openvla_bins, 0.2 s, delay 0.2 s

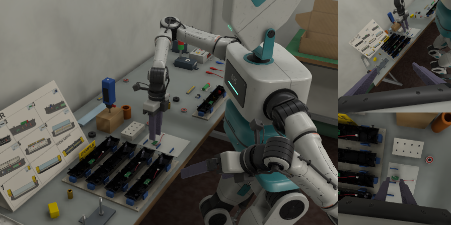R -56 88 1700, -5 87 49, 46 -41 79, 35. L 99 164 1127, -55 29 79, 83 10 54, 128. Base. Camera 1009, 3 -85 -52

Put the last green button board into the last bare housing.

128 138 134 128 128 128 76 128 128 128 128 128 128 255 128 128 128
